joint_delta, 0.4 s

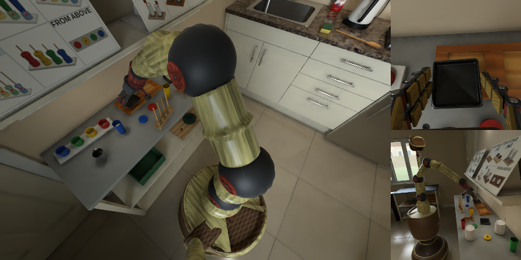R joints 2 0 33 95 37 25 -48, 689 45 84, 52 23 -82, 28 -95 -9, 81. Torso joints 30. Base. Camera 29 147 687, 40 -34 -85, -65 -76 0

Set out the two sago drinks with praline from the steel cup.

R500553496456493479526494 B500500500
